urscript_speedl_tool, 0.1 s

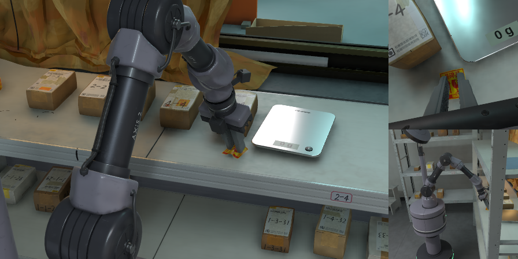R 84 747 1191, 23 91 34, 83 0 -56, 17. Camera 765, -1 51 86, 100 2 0

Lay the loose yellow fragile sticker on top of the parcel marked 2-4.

speedl(in_tool([-0.002, 0.000, 0.003, 0.00, 0.00, 0.00]), a=5)
rq_move(216)
